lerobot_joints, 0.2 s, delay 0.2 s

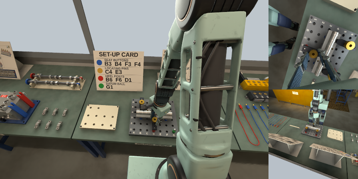R joints -9 31 -3 139 8 10 -126, 338 37 105, 1 0 -100, 82 58 1, 40. Torso joints 457. Base. Camera -4 139 788, 63 4 -77, 6 -100 0
{"j1.pos": -9.4, "j2.pos": 30.7, "j3.pos": -2.6, "j4.pos": 139.1, "j5.pos": 7.9, "j6.pos": 10.0, "j7.pos": -125.8, "grip.pos": 29, "t1.pos": 456.6, "forward.pos": 0.0, "left.pos": 0.0, "turn_left.pos": 0.0}

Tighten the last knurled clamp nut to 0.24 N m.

{"j1.pos": -5.9, "j2.pos": 30.7, "j3.pos": 1.1, "j4.pos": 139.1, "j5.pos": -2.4, "j6.pos": 10.0, "j7.pos": -136.8, "grip.pos": 29, "t1.pos": 456.6, "forward.pos": 0.1, "left.pos": 0.0, "turn_left.pos": 0.0}
